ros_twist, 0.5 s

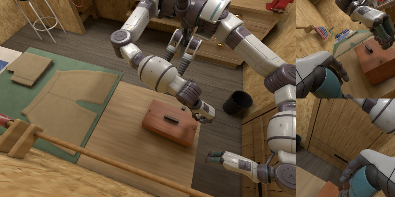R 575 429 969, -1 -1 -100, -28 96 0, 17, tips 22 37 153, 34 74 155, 9 75 154. L 728 590 978, 7 -25 -97, -31 92 -26, 35, tips 21 -30 154, 30 -85 155, 6 -86 155. Camera 974 356 1690, -40 -27 -88, -59 81 2

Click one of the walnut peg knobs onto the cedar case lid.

right_twist: {linear: {x: 0.073, y: 0.025, z: -0.011}, angular: {x: 0.01, y: 0.00, z: -0.09}}
right_gripper: {position: 0.002}
right_thumb: {thumb_x: 0.000, thumb_y: 0.000, thumb_z: 0.000}
right_index: {index_x: 0.000, index_y: 0.000, index_z: 0.000}
right_middle: {middle_x: 0.000, middle_y: 0.000, middle_z: 0.000}
left_twist: {linear: {x: 0.000, y: 0.000, z: 0.000}, angular: {x: 0.00, y: 0.00, z: 0.00}}
left_gripper: {position: 0.035}
left_thumb: {thumb_x: 0.000, thumb_y: 0.000, thumb_z: 0.000}
left_index: {index_x: 0.000, index_y: 0.000, index_z: 0.000}
left_middle: {middle_x: 0.000, middle_y: 0.000, middle_z: 0.000}
